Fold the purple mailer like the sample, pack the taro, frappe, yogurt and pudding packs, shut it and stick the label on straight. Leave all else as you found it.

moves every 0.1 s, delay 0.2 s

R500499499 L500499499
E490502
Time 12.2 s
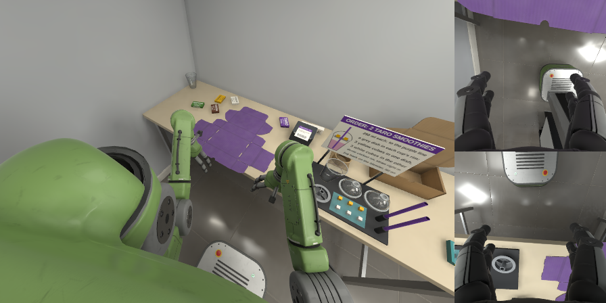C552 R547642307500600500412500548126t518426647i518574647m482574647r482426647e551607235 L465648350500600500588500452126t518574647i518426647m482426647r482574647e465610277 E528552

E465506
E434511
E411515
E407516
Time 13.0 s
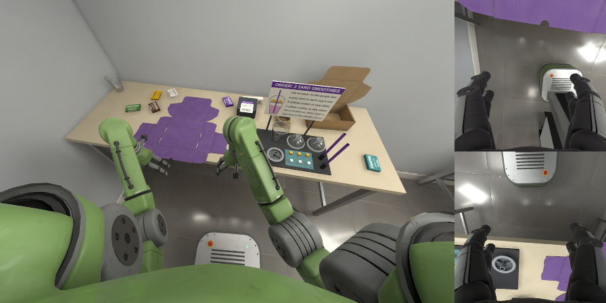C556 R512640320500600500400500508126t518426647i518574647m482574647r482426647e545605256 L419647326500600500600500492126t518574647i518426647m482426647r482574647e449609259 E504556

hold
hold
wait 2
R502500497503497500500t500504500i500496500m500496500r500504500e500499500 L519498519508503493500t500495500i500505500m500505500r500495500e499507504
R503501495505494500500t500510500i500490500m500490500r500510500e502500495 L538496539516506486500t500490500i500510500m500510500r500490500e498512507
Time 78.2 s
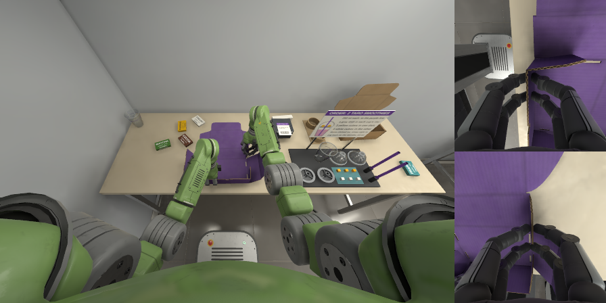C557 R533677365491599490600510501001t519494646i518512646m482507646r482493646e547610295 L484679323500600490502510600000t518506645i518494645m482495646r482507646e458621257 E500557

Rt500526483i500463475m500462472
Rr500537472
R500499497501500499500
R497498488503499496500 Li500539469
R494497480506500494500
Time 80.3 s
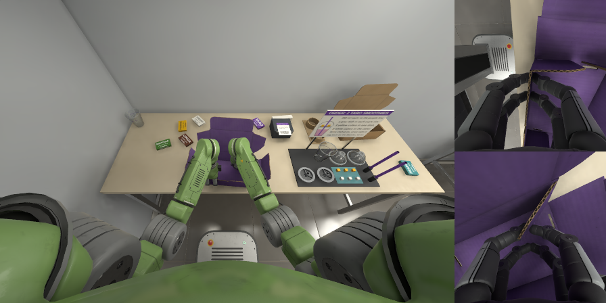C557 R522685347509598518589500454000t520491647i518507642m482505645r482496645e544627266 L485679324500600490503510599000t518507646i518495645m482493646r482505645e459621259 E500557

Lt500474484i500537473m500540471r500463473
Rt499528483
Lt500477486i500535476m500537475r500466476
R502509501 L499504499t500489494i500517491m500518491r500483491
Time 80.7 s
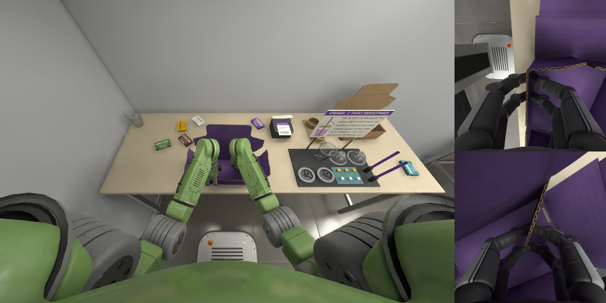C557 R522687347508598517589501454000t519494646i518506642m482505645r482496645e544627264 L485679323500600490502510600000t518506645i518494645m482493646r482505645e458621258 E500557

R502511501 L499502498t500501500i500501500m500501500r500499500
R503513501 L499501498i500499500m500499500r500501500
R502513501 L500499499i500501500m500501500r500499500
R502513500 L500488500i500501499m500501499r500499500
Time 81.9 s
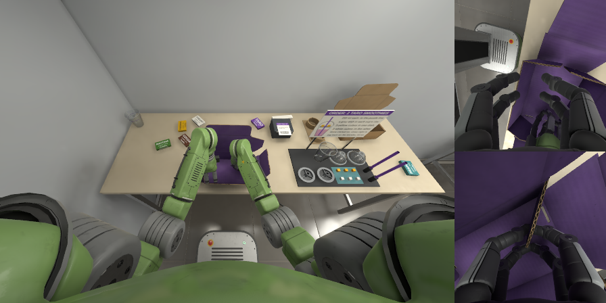C557 R522687347507598518589502454000t519494645i518507642m482505645r482496645e545628264 L483664325500600492474508596036t518526646i518474646m482474647r482526646e459615259 E500557

L493497515503468503500
L494499515503468503500
L494501515503468503500
Re500497504 L495502516503468503500
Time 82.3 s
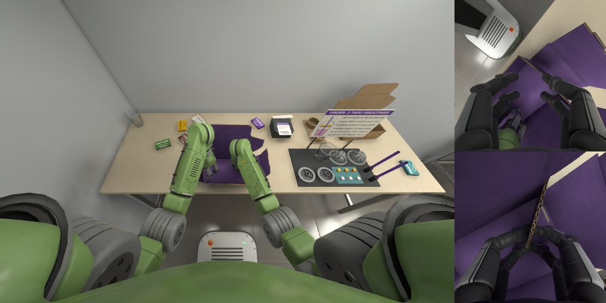C557 R522687347508598519589502454000t519494645i518507642m482505645r482496645e545628264 L480662331499600496436502576038t518527647i518473647m482473646r482527647e459616262 E500557

L495502516503468503500
L495502516503467503500
L495502516503468503500
L497501511502478502500
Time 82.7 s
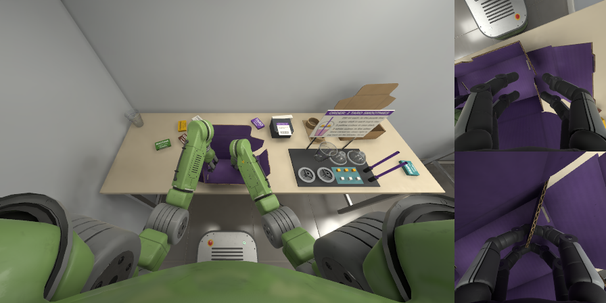C557 R522687347508598519589502454000t519494645i518507642m482505645r482496645e545627264 L477663338495600500405496531038t518527647i518473647m482473646r482527647e460620266 E500557

L499501505501491501500
L500501502500498500500
hold
hold
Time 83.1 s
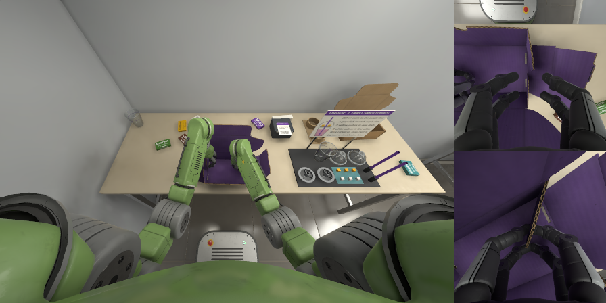C557 R522687347508598519589502454000t519494645i518507642m482505645r482496645e545627264 L475663341493600501400493504038t518527647i518473647m482473646r482527647e461621270 E500557

L501500501
L500504501t500496500i500504500m500504500r500496500
L499515501t500495500i500505500m500505500r500495500
L499525501t500495500i500505500r500495500
L500527501t500499500i500501500m500501500r500499500
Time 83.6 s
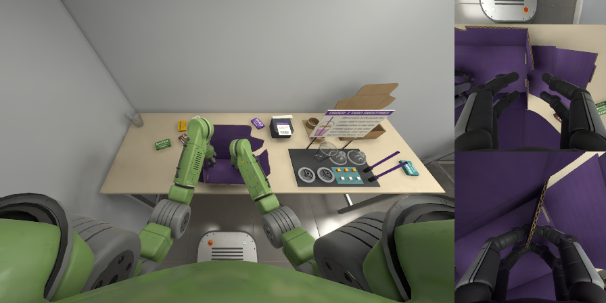C557 R522687347508598518589502454000t519494645i518507642m482505645r482496645e545627264 L475664341493600501400493504035t518525647i518475647m482475646r482525647e460621270 E500557

L501526501t500495498i500507498m500506498r500493498
L501526501t500498500i500502500m500502500r500498500
L501523501t500497499i500505499m500505499r500495499
L503512501t500502501i500498501m500498501r500502501
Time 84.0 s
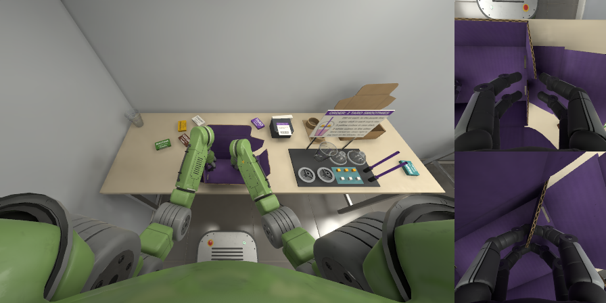C557 R522687347508598519589502454000t519494645i518507642m482505645r482496645e545627264 L475676341493600500400493504024t518520646i518480646m482480646r482520646e460627269 E500557

Lt500497501i500503501m500503501r500497501
L502500501i500503501m500503501r500497501
Lt500496500i500505500r500495500
Lt500495500i500506500m500505500r500494500
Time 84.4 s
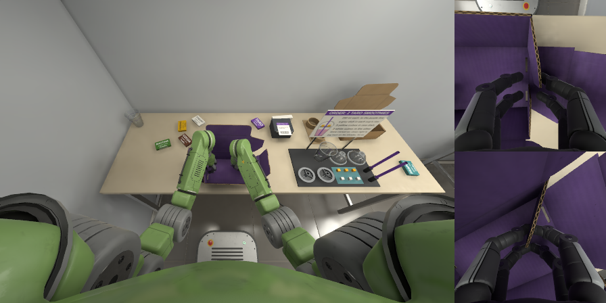C557 R522687347508598519589502454000t519494645i518507642m482505645r482496645e545627264 L476680341493600500400493504021t518518647i518481647m482481647r482518647e460629268 E500557

Lt500495500i500505500m500505500r500495500
Lt500495500i500505500m500505500r500495500
Lt500495500i500506500m500505500r500494500
Lt500495500i500506500m500505500r500494500
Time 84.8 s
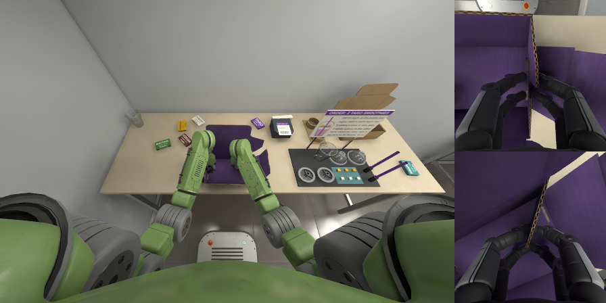C557 R522687347508598519589502454000t519494645i518507642m482505645r482496645e545627264 L476680341493600501400493504009t518513647i518487647m482487647r482512647e460629268 E500557

L501501501t500495500i500506500m500505500r500494500
Lt500499500m500506500r500499500
Lt500496498i500507497m500506498r500493497
Lt500491495i500513493m500512494r500486493
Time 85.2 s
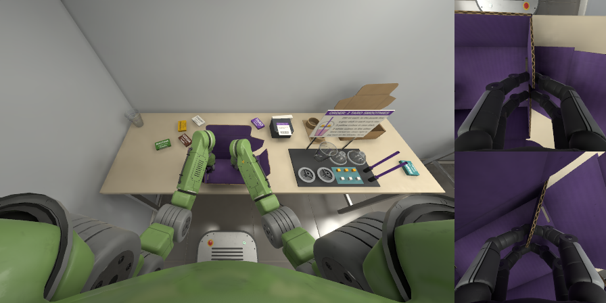C557 R522687347508598519589502454000t519494645i518507642m482505645r482496645e545627264 L476680341493600501400493504000t518509647i518492648m482492647r482508648e460629268 E500557

Lt500486493i500518490m500517490r500479489
hold
Lr500481490
hold
L501501502
hold
L501501502
hold
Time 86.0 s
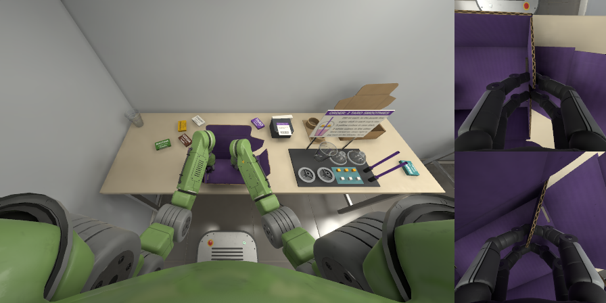C557 R522687347508598519589502454000t519494645i518507642m482505645r482496645e545627264 L476680341493600500400493504000t518508646i518494646m482493646r482507647e460629268 E500557

hold
L502507505
L502512507
L501515507503500500500m500514493
L501517506506500500500
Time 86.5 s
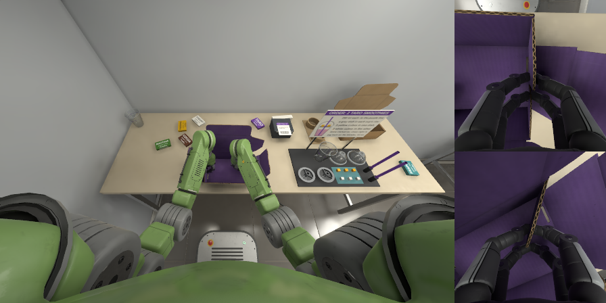C557 R522687348508598519589502454000t519494645i518507642m482505645r482496645e545627265 L476681343493600501400493504000t518508646i518494646m482494645r482508646e460629269 E500557

L500518504509500500500m500512495
L500518503510500500500
L501515501506500500500
Lm500515493
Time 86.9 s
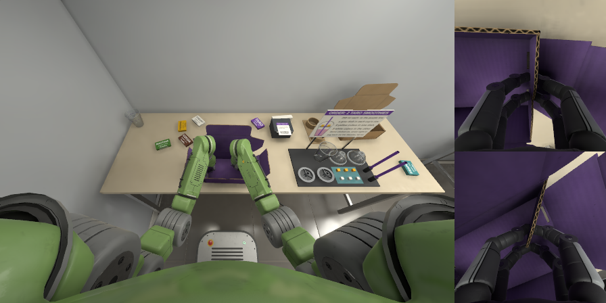C557 R522687348508598519589502454000t519494645i518507642m482505645r482496645e545627265 L476685345493599513400493503000t518508646i518494646m482495644r482508646e459632266 E500557

L500510501
hold
hold
R501509500t499525485i500469482m500466476r500534476 L500511500
R501506500t500512494i500485493m500483491r500517491 L500513500t501481490i500527484m500524487r500471484
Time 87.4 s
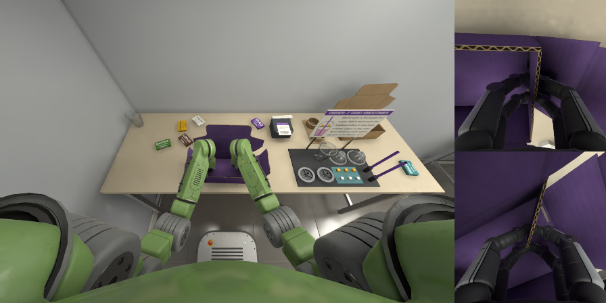C557 R522687348508598519589502454000t519494645i518507642m482505645r482496645e545627265 L476686345493598517400493502000t518508646i518494646m482495644r482508646e459633262 E500557

R501503500t500499500i500499500m500499500r500501500 L500515500t501472483i500537473m500534477r500460473
R501497501i500499500m500499500r500501500 L500515500t501472482i500538472m500534477r500460472
R500483501t500499500i500501500m500500499r500500499 L500515500
R499467502t500500499m500501499r500499499 Lt500472482
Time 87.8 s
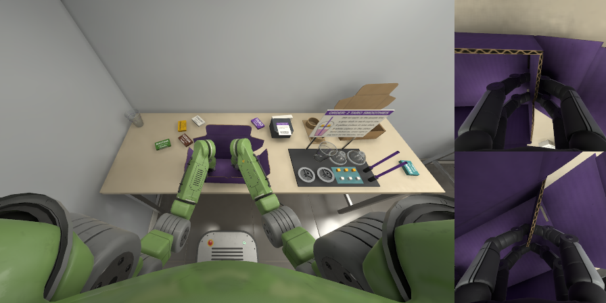C557 R522687347507598517589501454000t519493646i518508643m482506646r482494646e544627265 L476686345493598518400493502000t518507646i518495645m482496643r482508646e458634262 E500557

R499460503t500498499i500502499m500502499r500498499 Lr500459472
R501461502499502500500t499489500i500511501m500510500r500489500 L499515499
R506466499498511502500t499484501i500521502m500516501r500484501
R511473495496521503500t499481501i500523503m500520501r500479501
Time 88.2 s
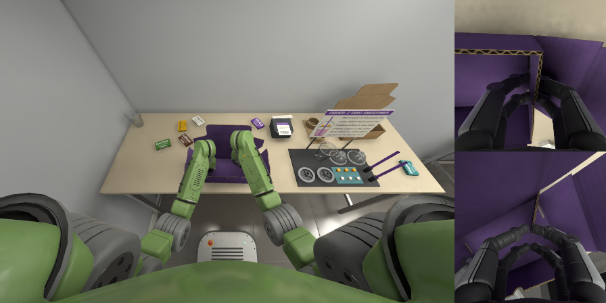C557 R522672347507598516589502454003t519491645i518510643m482508645r482492645e544623266 L476686346493598518400493502000t518507646i518495645m482496643r482508646e458634262 E500557

R514478493495530504500t500482501i500522502m500521501r500479501
R516480492496535505500t500482500i500520501m500520500r500480500
R518482491496536506500t500486500i500515500m500516500r500485500
R519482491495536506500i500507500
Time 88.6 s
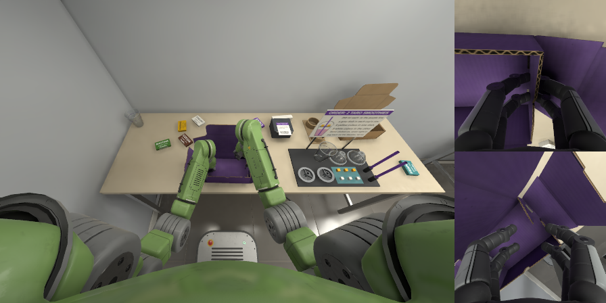C557 R526661344506599511572503431045t518471647i518532646m482527647r482472647e545618267 L476686346493598518400493502000t518507646i518495645m482496643r482508646e458634262 E500557

R520484492495537506500i500501500r500495500e507487499 Le500503500
R521487493495537506500i500498500
R526492496495537506500
R531496500495536506500
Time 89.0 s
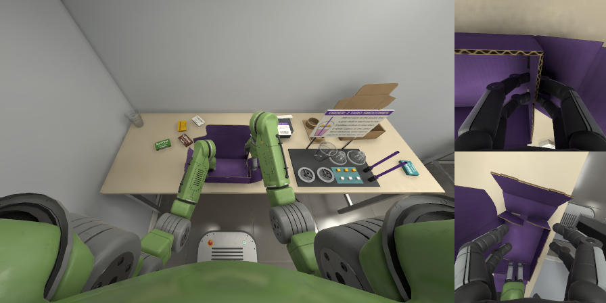C557 R535652338499600503518503402072t518457647i518545646m482543647r482458647e548615266 L476686346493598518400493502000t518507646i518495645m482496643r482508646e458634262 E500557

R532499501495536506500
R532500500495536505500
R532499500495536505500
R532499501496536506500
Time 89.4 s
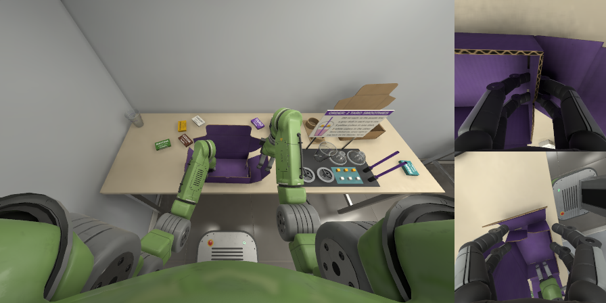C557 R548650337490599500463496407071t518457647i518544646m482543647r482457647e552614266 L476686346493598518400493502000t518507646i518495645m482496643r482508646e458634262 E500557

R530502505496535505500
R528507510496535505500
R525515517496534505500
R520521522496531505500
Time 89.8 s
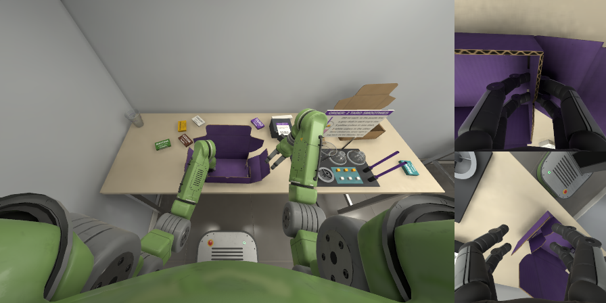C557 R562650337481598502421486441071t518457647i518544646m482543647r482457647e557615267 L476686346493598518400493502000t518507646i518495645m482496643r482508646e458634262 E500557

R512531516498519503500
R504537507
R499525502
R498509501
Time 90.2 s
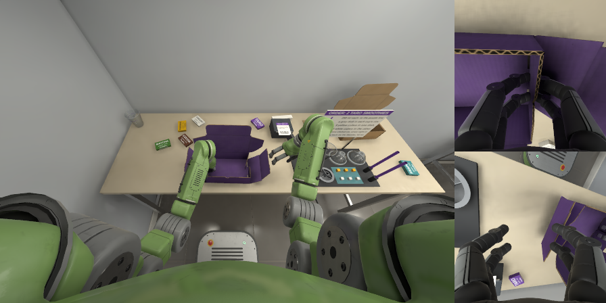C557 R569661343476597505406478474071t518457647i518544646m482543647r482457647e561624272 L476686345493598518400492502000t518507646i518495645m482496643r482508646e458634262 E500557

hold
hold
hold
hold
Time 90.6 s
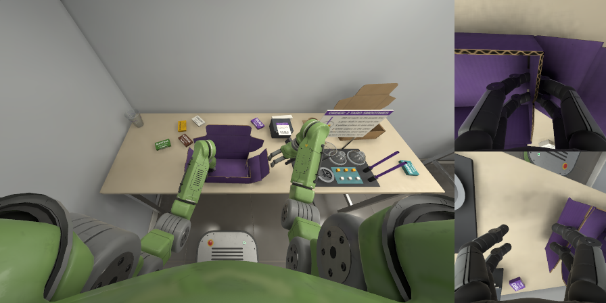C557 R569665343476597506406479473071t518457647i518544646m482543647r482457647e561629271 L476686346493598518400493502000t518507646i518495645m482496643r482508646e458634262 E500557

R499501503
R498502504
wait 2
R497501502499501500500
R482500503499503501500
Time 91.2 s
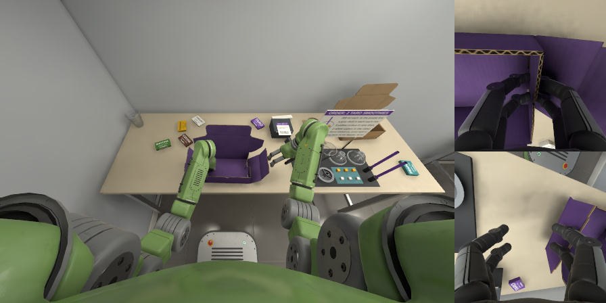C557 R569665344476597506406479473071t518457647i518544646m482543647r482457647e561629272 L476686346493598518400493502000t518507646i518495645m482496643r482508646e458634262 E500557

R465499504499504502500 L499516499
R458499504499505503500
R457499505500505503500
R458503504501504504500
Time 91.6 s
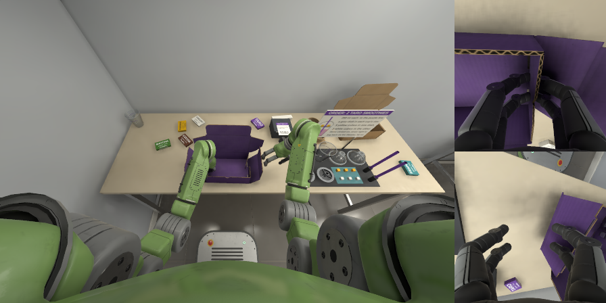C557 R559665345475597506405476478071t518457647i518544646m482543647r482457647e559630271 L476686346493598518400492502000t518507646i518495645m482496643r482508646e458634262 E500557

R459508503501503505500
R460513503503504506500
R462516503506505506500
R465514503506502505500
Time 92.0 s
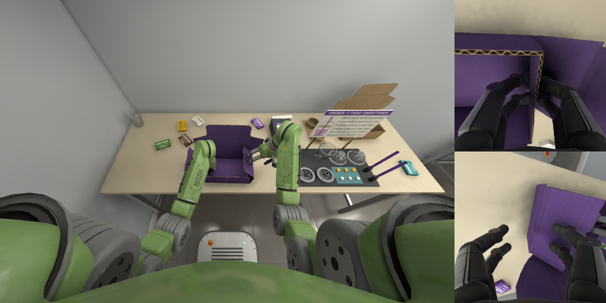C557 R541666346469595509406471483070t518457647i518543646m482541646r482457647e554634269 L476686346493598518400492502000t518507646i518495645m482496643r482508646e458634262 E500557

R469510503505498502500
R480506504510494497500i500504501
R490504503516491491500i500504501 L498517498
R494504503518490488500r500507500
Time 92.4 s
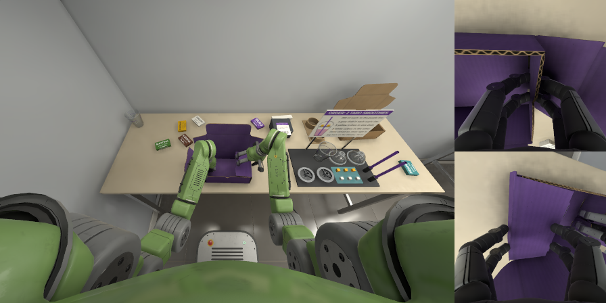C557 R527671347465592518407469481069t518457647i518542646m482543647r482452646e551638264 L476686346493598518400493502000t518507646i518495645m482496643r482508646e458634262 E500557

R496504503518489488500t500501500i500499501m500498500r500504501
R498508503517487486500t500507499i500491500m500491499r500508500
R498510503516486485500i500488499m500490499r500507500 L498517498
R499508504514485485500i500488499
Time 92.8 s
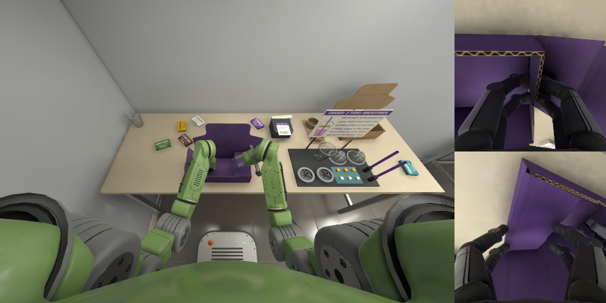C557 R525671348476590537408492462073t518456647i518545647m482542647r482453647e550640255 L476686346493598518400493502000t518507646i518495645m482496643r482508646e458634262 E500557

R499507504513486483500t500507500i500490499m500494500r500508500
R499507504511489480500m500497500r500504500
R500508504508492478500t499504500i500496500m500501500r500500501
R500507505507494476500t499502500i500499500m500504500r500496500
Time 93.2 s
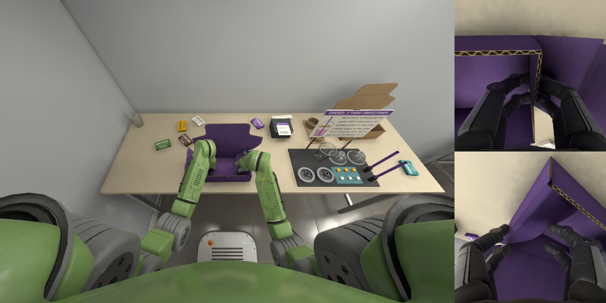C557 R525674348489585552419522446061t519460646i518537646m482532646r482462646e551641246 L476686346493598518400493502000t518507646i518495645m482496643r482508646e458634262 E500557

R499507505507495475500t499500500i500501501m500505501r500495500
R499507506506497475500t499499500m500505501r500495500
R499506507506499475500i500502501
R498506506505501474500t500499500i500501500m500503500r500497500
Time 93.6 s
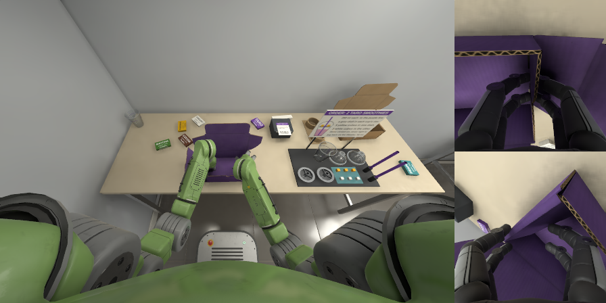C557 R526676349510580559434549443060t519461646i518537646m482535646r482459647e552641245 L476686346493598518400493502000t518507646i518495645m482496643r482508646e458634263 E500557

R499506505505499476500i500501500
R500504504502492483500t500502500i500498500m500499500r500501500
R502502502499484490500t500498500i500503500m500504500
R504500501496481494500
